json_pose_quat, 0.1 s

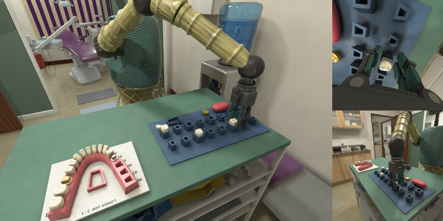R 862 173 60, 0 0 -100, 100 -7 0, 44. Base. Camera 1250 -351 478, -76 36 -54, 44 90 -2
{"arm": {"position": [0.862, 0.173, 0.060], "rotation": [0.000, -0.730, -0.684, 0.000], "gripper": 0.044}, "base": [0.000, 0.000, 0.000]}

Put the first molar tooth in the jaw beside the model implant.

{"arm": {"gripper": 0.023}}
